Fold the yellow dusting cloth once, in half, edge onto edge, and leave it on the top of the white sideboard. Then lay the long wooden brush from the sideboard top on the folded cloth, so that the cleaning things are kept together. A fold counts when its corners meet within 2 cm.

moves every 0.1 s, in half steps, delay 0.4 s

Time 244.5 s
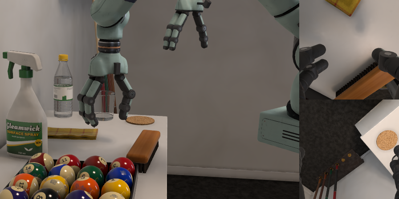C513 R533534632500600500426500432152t500408677i515590678m485590678e617450609 L473577534500600500582500557081t500552676i515449678m485449678e525448493

L537498473500538500500
L538498471500538500500
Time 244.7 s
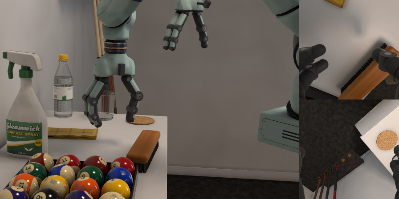C513 R533534632500600500426500432152t500408677i515590678m485590678e617450609 L477577531499600500590501545081t500552676i515449678m485449678e527446490

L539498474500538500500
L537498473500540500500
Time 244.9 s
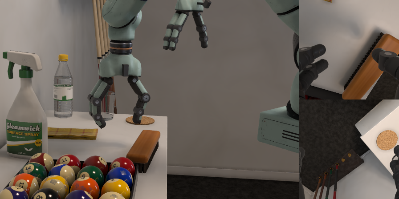C513 R533534632500600500426500432152t500408677i515590678m485590678e617450609 L481577529500600500595500531081t500552676i515449678m485449678e529444488

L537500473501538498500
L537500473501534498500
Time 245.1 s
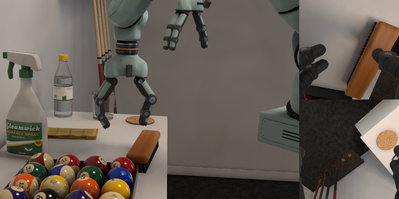C513 R533534632500600500426500432152t500408677i515590678m485590678e617450609 L485577525500600500598500518081t500552676i515449678m485449678e532442486

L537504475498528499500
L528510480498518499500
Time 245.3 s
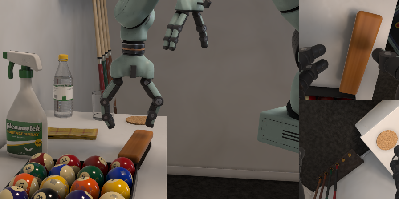C513 R533534632500600500426500432152t500408677i515590678m485590678e617450609 L489577523499600500600501503081t500553676i515449678m485449678e534441484

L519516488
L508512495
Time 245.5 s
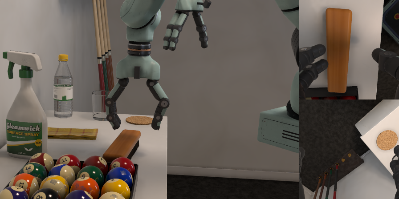C513 R533534632500600500426500432152t500408677i515590678m485590678e617450609 L493577520500600501599500490081t500552676i515449678m485449678e536439482

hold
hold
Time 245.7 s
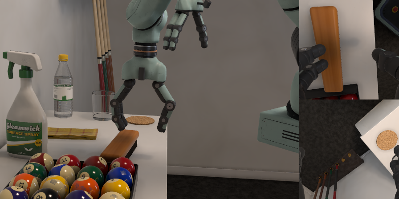C513 R533534632500600500426500432152t500408677i515590678m485590678e617450609 L497578517500600500598500482081t500553676i515449678m485449678e538438481

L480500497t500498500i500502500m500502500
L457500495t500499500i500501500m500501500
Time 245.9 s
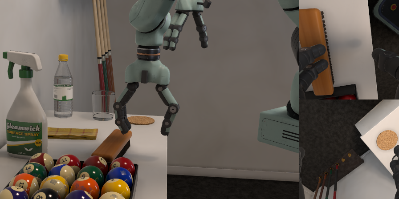C513 R533534632500600500426500432152t500408677i515590678m485590678e617450609 L497579517500600500598500482081t500553676i515449678m485449678e537439481

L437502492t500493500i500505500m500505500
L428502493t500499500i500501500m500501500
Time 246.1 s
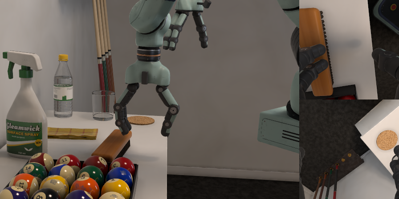C513 R533534632500600500426500432152t500408677i515590678m485590678e617450609 L498579517500600500598500482081t500553676i515449678m485449678e537439481

L432512495t500498500i500501500m500501500
L444526497t500491499i500507499m500507499
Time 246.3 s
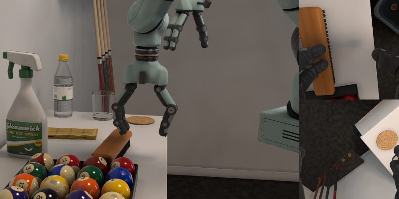C513 R533534632500600500426500432152t500408677i515590678m485590678e617450609 L493579516500600500598500482079t500552676i515450678m485450678e536440481

L467538497t500499500i500501500m500501500
L488544498m500501500e470528500
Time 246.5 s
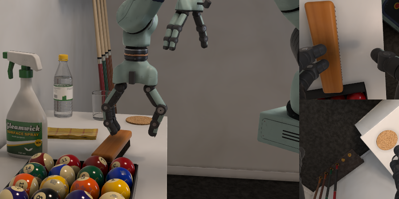C513 R533534632500600500426500432152t500408677i515590678m485590678e617450609 L486579515501600500598499482074t500548676i515452678m485452678e532443481

L498538499i500498500m500498500
L500528500m500499500
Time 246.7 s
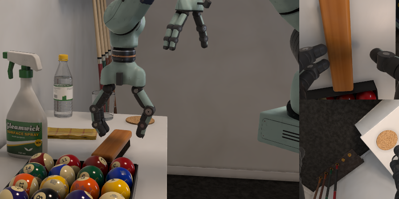C513 R533534632500600500426500432152t500408677i515590678m485590678e617450609 L479583515501600500598499482067t500544676i515455678m485455678e528446482

L500514500
hold
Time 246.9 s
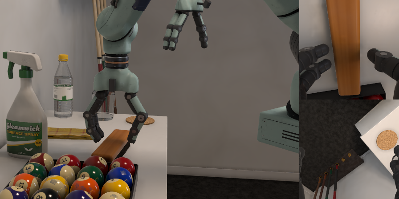C513 R533534632500600500426500432152t500408677i515590678m485590678e617450609 L478588515501600500598499482070t500547676i515454678m485454678e525449482

hold
Lt500498500i500502500m500502500
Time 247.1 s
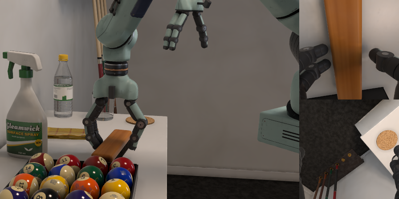C513 R533534632500600500426500432152t500408677i515590678m485590678e617450609 L478590515501600500598499482071t500547676i515454678m485454678e523451482

Lt500495500i500505500m500505500
hold
